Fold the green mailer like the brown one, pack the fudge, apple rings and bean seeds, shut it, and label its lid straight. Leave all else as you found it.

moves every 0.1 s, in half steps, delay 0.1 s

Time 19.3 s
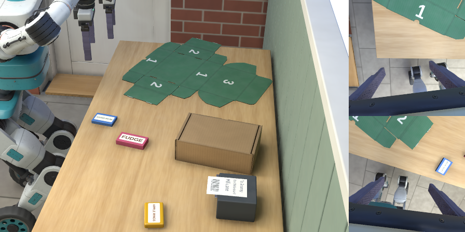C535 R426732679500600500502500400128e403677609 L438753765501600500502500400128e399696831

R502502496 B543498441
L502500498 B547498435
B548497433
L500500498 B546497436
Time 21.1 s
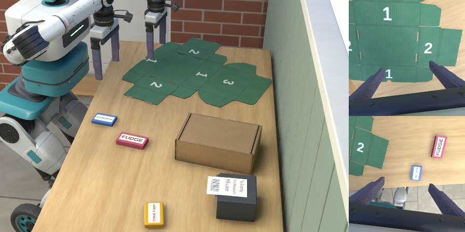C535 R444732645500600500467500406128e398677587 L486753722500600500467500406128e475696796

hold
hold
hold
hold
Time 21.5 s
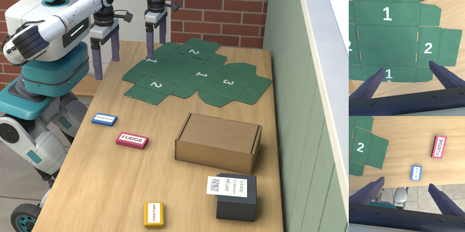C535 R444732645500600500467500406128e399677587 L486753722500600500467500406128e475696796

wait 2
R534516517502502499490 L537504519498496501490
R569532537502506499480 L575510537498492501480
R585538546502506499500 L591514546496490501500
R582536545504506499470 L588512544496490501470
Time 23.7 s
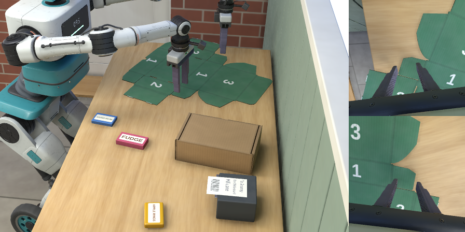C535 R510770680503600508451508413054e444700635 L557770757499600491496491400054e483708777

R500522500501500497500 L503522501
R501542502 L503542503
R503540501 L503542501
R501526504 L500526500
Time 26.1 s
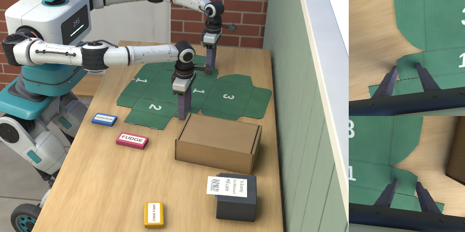C535 R513778644503600508468509406054e439705617 L541778725498600493471493405055e484711777

hold
L496498489
R502490506504500499500 L497488491492500503500
R503476508509500497500 L497476491489500504500
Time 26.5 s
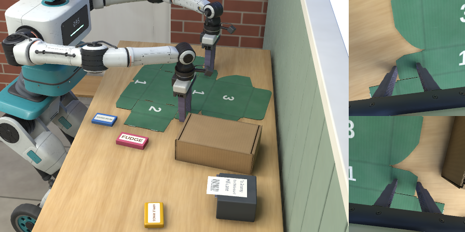C535 R513778642503600508469509405054e439705617 L540778723498600493469493405055e484711776

R504462511519498493500 L496464489481500507500
R504454516526498490500 L496456484473500508500
R506450523530500489500 L494450477469502509500
R509448531533500490500 L491448469467502510500
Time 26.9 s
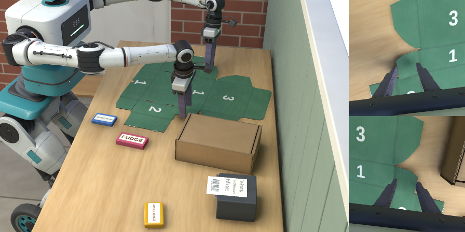C535 R514771642507598519470520407055e436704612 L540771722494598481470481407055e483710780

R510450539535498490500 L488450460467500510500
R513458546533498490500 L486458454468500512500
R516468556527500492500 L483470447474502510500
R519480563519500495500 L481482441481502507500
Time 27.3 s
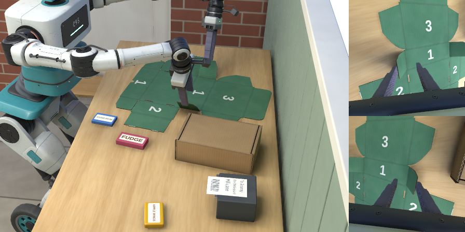C535 R515761647513592537472540413054e433704606 L538761717489592463472461412055e483710782

R520496567 L480496433
R520512567 L480512433
R518528562 L482530438
R520538555 L485540446
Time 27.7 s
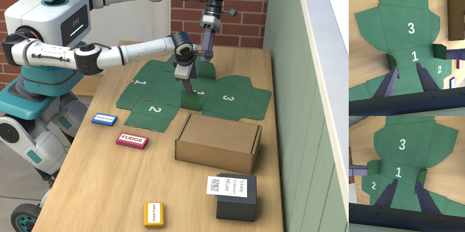C535 R519756660516587547474550417053e437705612 L534756705485587453473451417054e484710778

R516542543 L486542456
R510550533 L488550468e502518493
R508548523502500499500 L492550477e501516496
R505538515 L495538485
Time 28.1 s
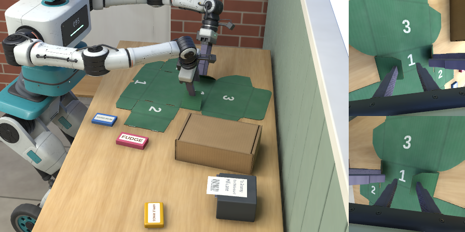C535 R523765671515587547473550417054e440710619 L531765694485587453473451417054e484715774

R503524509 L498524490
R501506504 L499506496
R488470490494500500500e493470486 L495472517506500498500
R470436475486500503500e484440474 L489438540513500495500
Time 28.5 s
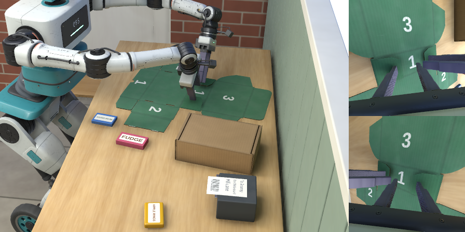C535 R524772673516587547473550418054e441713620 L530772691485587453473451417054e484717774

R443428461479500508500 L478428563519498493500
R426446459476500509500 L465446574523500494500
R414468461476500509500 L453468581525500493500
R405486466477500508500 L443484582525500493500
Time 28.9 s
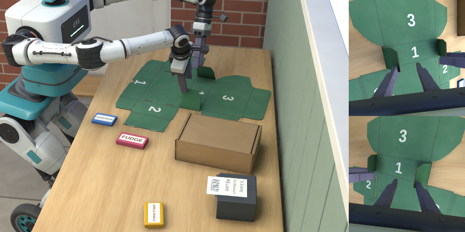C535 R515760668513592537472539412054e436699613 L526760701489592463472461412054e482708782

R401502474481500507500 L435500579519500495500
R400514481486500507500 L430512572516500496500
R400522487488500507500 L427522569515500499500e464498566
R401526491489500506500e462482465 L426526565513502500500
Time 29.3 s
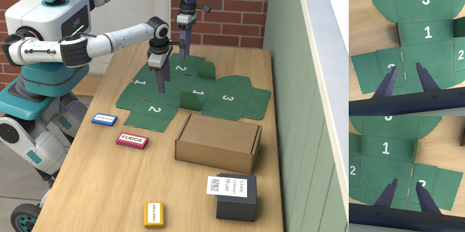C535 R491758661508597521470522407054e426692601 L511758721495598479470479407054e476705798

R402528493489500506500 L423528564510502498500
R404528492489500506500 L425530563510500498500
R411534494491498505500 L432534559510500498500
R423542494493498505500 L441540549508500499500
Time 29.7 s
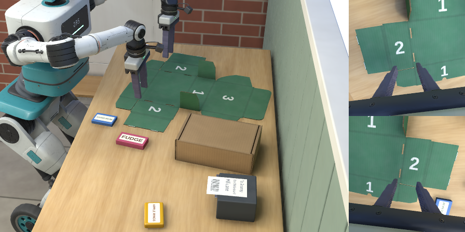C535 R470764659505599512469513406054e418689594 L495764735497599488469487406054e467707812

R448552498495500504500 L460550531
R474554503e506512498 L478554515503500501500
R492536503 L491536503
R498512501 L498512501
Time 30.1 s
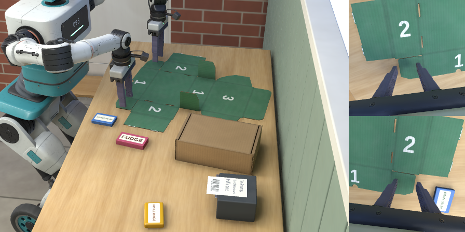C535 R458775658504600508469509405054e416691591 L486775742498600491469491405054e460711818

hold
R500498500
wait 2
R498500501
R496502501 L498500501
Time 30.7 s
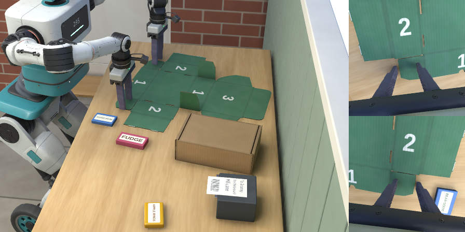C535 R458776658503600509469509405054e416692591 L485776742498600492469492405054e460711818

R499510503 L496508501
R501516502 L498516501
R503512508 L498514494
R505506513 L495506487
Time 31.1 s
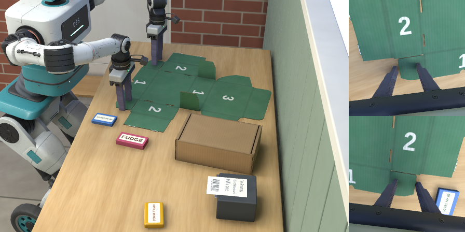C535 R457778659503600509469509405054e417692591 L485778742498600492469491405054e460712819

R505504513 L495504487
R504502511 L497500492
R503492509508500497500 L498490494494502502500
R502478510513500495500 L497478492489502504500
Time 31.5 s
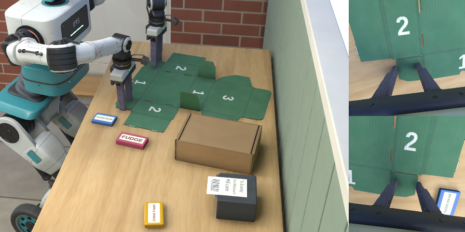C535 R458778660502600507469507405055e419692593 L484778741498600493470493405055e462711817

R502464512521500493500 L496464489481500507500
R505456515526500490500 L495456485473500508500
R508450523530500489500 L492452477469500509500
R509448531534500488500 L489450470468500512500
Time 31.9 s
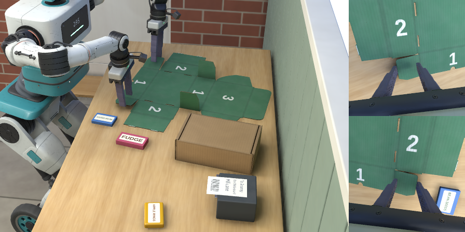C535 R458773660505599516469517406055e412693587 L484773741495599485470484406056e457711821

R512452540536498489500e463514473 L488452460466500512500
R515458548535498490500 L485458452465500510500
R519468557526500490500 L482468445471502508500
R520482561519500495500 L480482439479502508500
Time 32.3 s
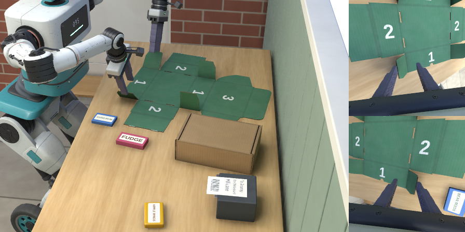C535 R460760667514591540472542414055e404695582 L482760734488591461472459413055e453711825

R522498566512500498500 L479498435e522492484
R522512566 L480512433
R520530561 L481530437
R520538556504500499500 L481538443496500501500
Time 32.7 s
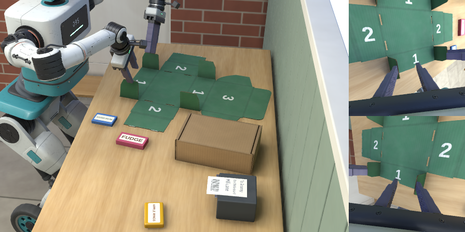C535 R464756678516587547473549417053e412694586 L478756723486587454473451417053e458710820

R514542544 L484542457
R509550531e530514523 L489552470
R508548521e521510518 L494548479
R505538515 L495538485
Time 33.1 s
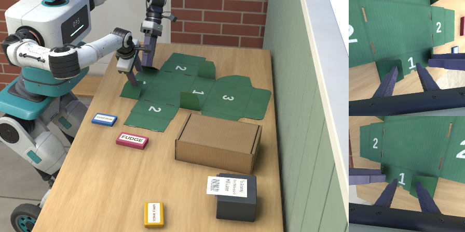C535 R467767690516587547473550418054e420697593 L475767711485587453473451417054e464712815

R503520508 L497520492
L499506498
hold
hold
